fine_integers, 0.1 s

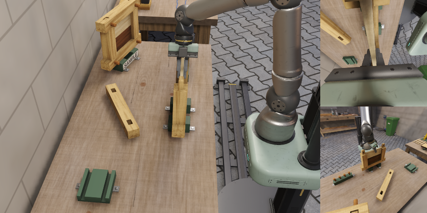R 411 -84 240, 0 36 -93, -100 -1 0, 12. Base. Camera 394 1011 1006, 7 -76 -65, -100 -9 0
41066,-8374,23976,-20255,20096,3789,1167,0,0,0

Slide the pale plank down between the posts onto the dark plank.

41064,-8372,23276,-20253,20104,3758,49,1,-22,0
